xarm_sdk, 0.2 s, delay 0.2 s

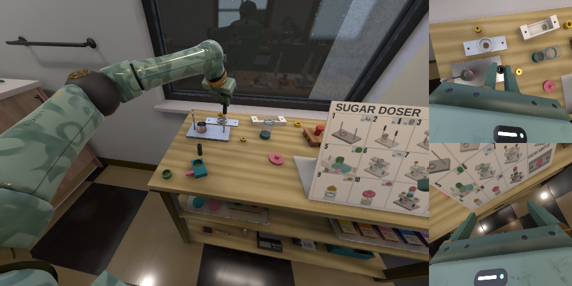R 470 -326 216, 49 -3 -87, -9 -100 -1, 110. L 732 193 174, 52 -9 -85, -18 -98 -1, 16. Base. Camera 209 31 438, 69 28 -67, 37 -93 0
right.set_servo_cartesian([469.9, -326.3, 215.6, -179.2, -29.4, -5.4])
right.set_gripper_position(850)
left.set_servo_cartesian([732.4, 193.1, 173.8, -179.5, -31.8, -10.8])
left.set_gripper_position(126)
base.move(0.0, 0.0, 0.0)

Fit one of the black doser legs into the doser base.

right.set_servo_cartesian([469.7, -326.3, 215.7, -179.2, -29.4, -5.4])
left.set_servo_cartesian([731.3, 191.3, 161.3, -178.7, -31.4, -11.3])
left.set_gripper_position(0)
